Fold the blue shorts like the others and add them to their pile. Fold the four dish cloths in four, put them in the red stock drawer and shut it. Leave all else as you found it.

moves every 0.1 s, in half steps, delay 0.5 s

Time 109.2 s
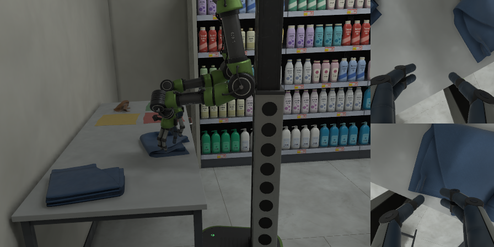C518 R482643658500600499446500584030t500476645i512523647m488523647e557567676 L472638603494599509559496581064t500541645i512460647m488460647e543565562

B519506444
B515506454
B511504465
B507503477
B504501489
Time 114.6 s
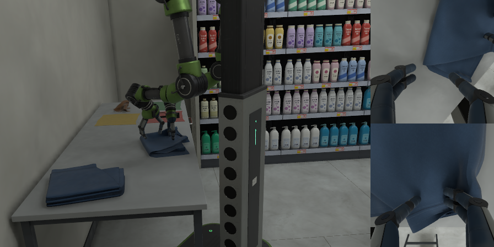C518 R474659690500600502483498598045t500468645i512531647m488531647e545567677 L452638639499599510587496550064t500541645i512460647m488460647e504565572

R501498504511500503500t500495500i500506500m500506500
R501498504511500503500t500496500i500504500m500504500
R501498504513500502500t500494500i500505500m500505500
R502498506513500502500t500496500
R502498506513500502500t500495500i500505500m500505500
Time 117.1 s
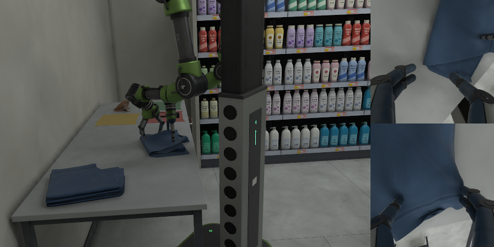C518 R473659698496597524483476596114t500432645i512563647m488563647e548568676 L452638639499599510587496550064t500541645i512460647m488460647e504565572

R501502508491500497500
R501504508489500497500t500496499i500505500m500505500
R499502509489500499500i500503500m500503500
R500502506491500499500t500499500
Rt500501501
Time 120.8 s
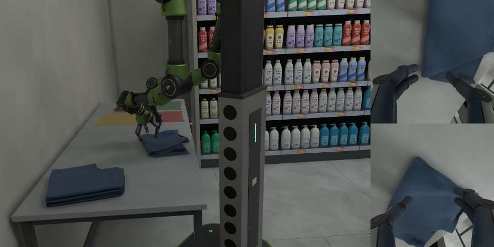C518 R445646694509599509561488578080t500452645i512548647m488551647e531565680 L448647646515599507592484535051t500534645i512466647m488466647e488568585

R471498489502534499500t500505500i500495500m500495500 L504518499
R476498491502534499500m500495500 L504518501
R478498492504532499500t500505500i500495500m500495500 L504520501
R483498493504532499500i500496500m500495500 L503522501
R487500494504532499500t500503500i500496500m500495500 L504522501
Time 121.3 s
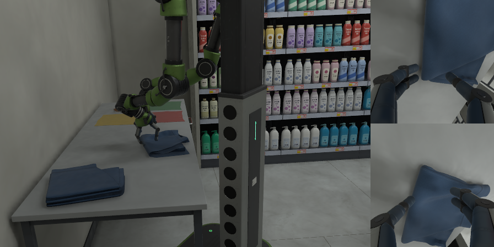C518 R437646692512599508577485562067t500458645i512541647m488544647e525564680 L447650646517598506593482533052t500535645i512466647m488466647e485568587

R492506496502526499500t500502500i500498500m500498500 L504522501
R497516499502520499500t500509499i500493499m500494499 L504522501
R503534501t500502500i500498500m500498500 L504522501
R506552500t500499500i500500501 L504520501
R509560501500502500500i500502500 L504516501
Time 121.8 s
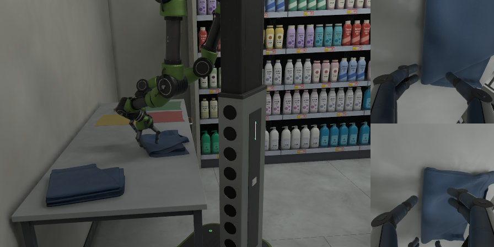C518 R432646690515599507589483541055t500464645i512536647m488537647e521562680 L448655646517598506593482533052t500535645i512466647m488466647e484568588

R507558502 L504514499
R507548502 L504510499
R506536500 L504508499
R504520501
R504510501
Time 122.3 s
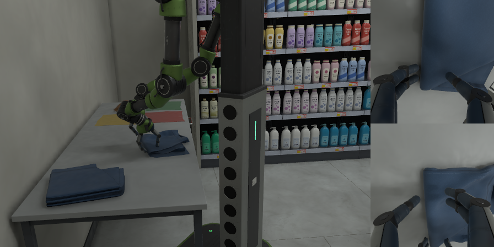C518 R432654690517598506593482533051t500466645i512533647m488534647e518561680 L448659646517598506593483533052t500535645i512466647m488466647e482568589

hold
hold
hold
hold
hold
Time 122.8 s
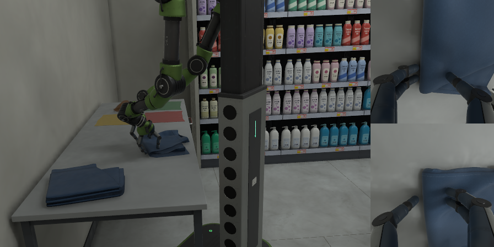C518 R433661690517598506593482533052t500465645i512534646m488534647e514560681 L448661646517598506593482533052t500535645i512466647m488466647e482567589

L503498501
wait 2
L503500501
R504502499 L503502501
R504504499 L504504501
R504506499 L504506499
R502504499 L504506499
R502504499 L502508499
R502504499 L503508501
R504506501 L503506501
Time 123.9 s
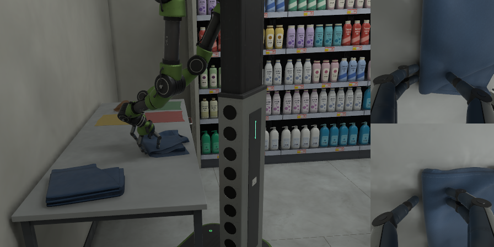C518 R433662690517598506593482533052t500465645i512533646m488534647e514559681 L449661647516598506593483533052t500535645i512466647m488466647e482567590

R504506501 L503506501
R504506501
hold
Rt500499501
R504504501i500501501 Lm500499500
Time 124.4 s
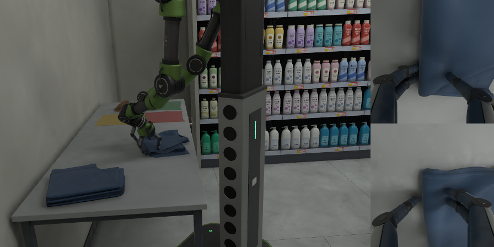C518 R433663690516598506593483533051t500465645i512533646m488534647e513559681 L449663647516598506593483533052t500535645i512466647m488466647e481567590

Rt500498501 L504502499
Rm500499500
hold
Rt500497501 Lm500499501
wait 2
Rt500496501 L502504499
R504504501
Rt500501500i500498500m500498500 Lt500498500i500501500m500501500
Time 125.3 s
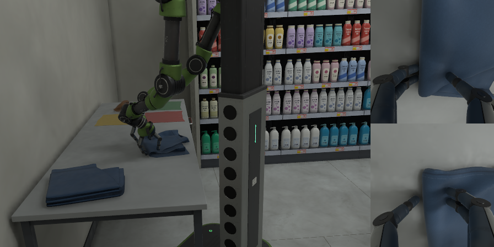C518 R433663690516599506593483533051t500466646i512534647m488534647e513559681 L449663647516599506593483533052t500535645i512466646m488466647e481567590

R507502502t500506499i500495499m500495499 L504504501t500492498i500505499m500506499
R509502501501500497500t500513497i500490498m500490498 L507504502t500485496i500511498m500511498
R509502503t500522494i500483496m500484496 L509502501501500497500t500476493i500519496m500519496
R507500502501500497500t500520494i500483496m500484496 L509502501t500473490i500523494m500523494
R507500502501500497500t500513497m500488498 L508500499501500497500t500481494i500518496
R507502502501500497500t500505500i500493499m500493500 L508502499501500497500t500491498i500510498m500510498
R507502502501500497500t500500502i500497501m500497501 L507502502t500500502i500503501m500503501
R507502502t500499502i500499501m500498501 L507504502501500497500t500500502i500502501m500501501
R507504502501500497500t500495502i500502501m500501501 L507504502501500497500t500505503i500498501m500497502
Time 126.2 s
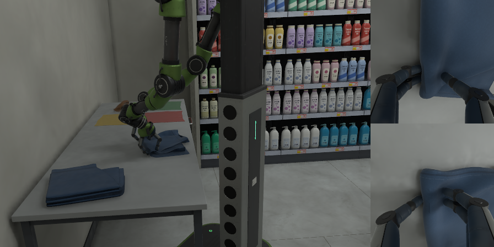C518 R434663691517598506593482533025t500481642i512523645m488524644e514559681 L449663647517598506593482533022t500518641i512478644m488479644e481567590

R509504501t500494503i500503502m500502502 L507504502501500497500t500509504i500496502m500494502
R509504501501500497500t500494503i500504502m500503502 L507502502501500497500t500510504i500495502m500493502
R511504501501500496500t500499501i500502501m500501501 L509502501501500497500t500505503i500498502m500498502
R511504503t500508498i500496499m500495499 L509504501501500496500t500498500i500502500m500502500
R511506503501500496500t500517493i500488496m500488496 Lt500489496i500509498m500509498
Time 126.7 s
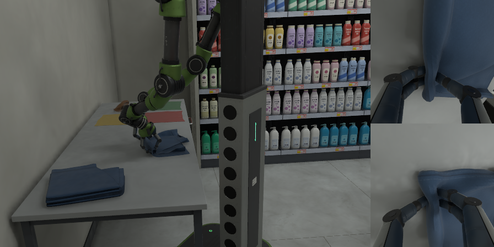C518 R435663691518598507592480533015t500485643i512517645m488518645e513559681 L451664647518598507592481533009t500511641i512485644m488486644e481567591

R509504503501500496500t500524488i500482493m500482493 L509504501501500496500t500480491i500516494m500516494
R509504501t500524488i500481493m500481493 Lt500477488i500519492m500519492
R511504501503500495500 L506502500501500497500t500480490
R511506501m500484494 L508502499501500496500i500516494m500515494
R511506501503500495500i500485494m500484494 L509502501501500496500
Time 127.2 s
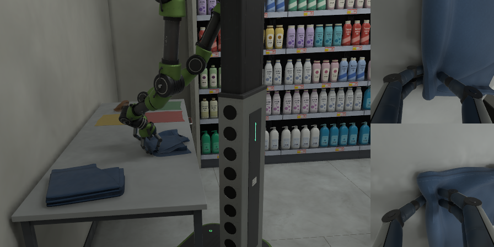C518 R436663691521598508592478533017t500483644i512518645m488517645e512559681 L451664648520598508592478533016t500516644i512483645m488483645e480567591

R511504503t500520490 L509504501m500516494
R511504503 L509504501501500497500t500481490i500516493
R511504503i500485494
Rt500520489m500483493 L506502500i500517493
Ri500484494
